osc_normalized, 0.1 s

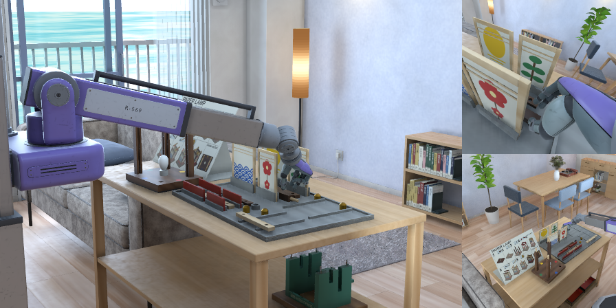R 804 -12 841, -5 41 -91, 99 11 0, 28, tips 15 26 122, 24 69 123, 6 69 123, -9 31 78, -18 32 70. Base. Camera -514 -1709 1399, 53 82 -21, 84 -54 -1

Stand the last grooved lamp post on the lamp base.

[-0.002, 0.000, -0.028, 0.000, 0.000, 0.000, 0.40, 0.000, 0.000, 0.000, 0.000, 0.000, 0.000, 0.000, 0.000, 0.000, 0.000, 0.000, 0.000, 0.000, 0.000, 0.000, 0.000, 0.000, 0.000]
